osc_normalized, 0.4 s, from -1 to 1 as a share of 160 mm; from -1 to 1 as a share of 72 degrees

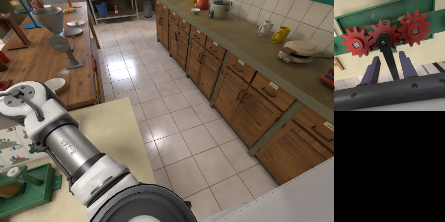R 549 522 217, 0 0 -100, -1 -100 0, 40. Base. Head -22 49. Camera 243 -29 685, 61 -25 -75, -37 -93 0

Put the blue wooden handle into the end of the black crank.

[0.081, -0.192, 0.210, 0.000, 0.000, 0.077, 0.27, 0.000, 0.000, 0.000, 0.000, 0.000]
